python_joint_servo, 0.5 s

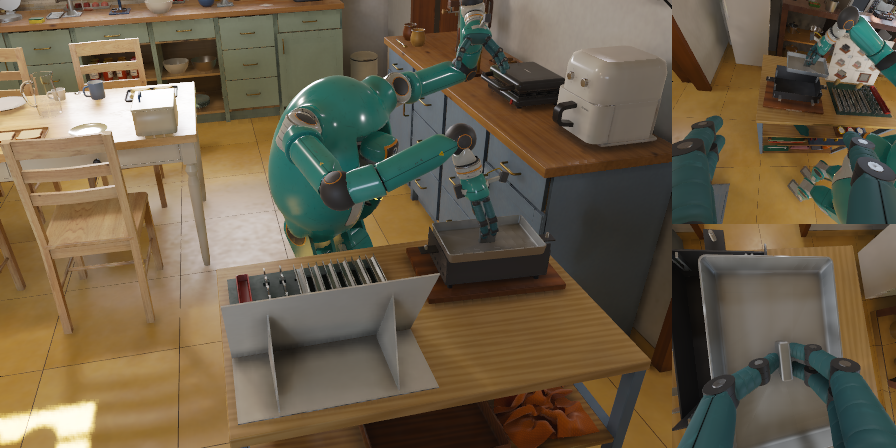R joints 82 54 -42 88 70 -96 92, 600 -207 191, 35 6 -94, 66 -73 20, 6, tips 0 -12 145, 12 11 146, -12 11 147. L joints 48 85 32 119 -58 96 -70, 327 275 430, 49 -58 -65, -69 -72 12, 126, tips 0 75 145, 12 -74 147, -12 -74 147. Torso joints 469. Base. Camera 1082 -1387 940, -54 67 -51, 79 61 -3
right.servo_j([1.436, 0.935, -0.727, 1.543, 1.230, -1.679, 1.604])
right.gripper.move(0.006)
right.move_thumb(0.000, -0.012, 0.145)
right.move_index(0.012, 0.011, 0.146)
right.move_middle(-0.012, 0.011, 0.147)
left.servo_j([0.835, 1.484, 0.567, 2.070, -1.020, 1.683, -1.221])
left.gripper.move(0.126)
left.move_thumb(0.000, 0.075, 0.145)
left.move_index(0.012, -0.074, 0.147)
left.move_middle(-0.012, -0.074, 0.147)
torso.move(0.469)
base.move(0.000, 0.000, 0.000)

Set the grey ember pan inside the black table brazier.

right.servo_j([1.457, 0.873, -0.742, 1.607, 1.211, -1.716, 1.715])
right.gripper.move(0.000)
right.move_thumb(0.000, 0.015, 0.128)
right.move_index(0.012, -0.011, 0.135)
right.move_middle(-0.012, -0.013, 0.135)
left.servo_j([0.833, 1.482, 0.569, 2.070, -1.021, 1.684, -1.221])
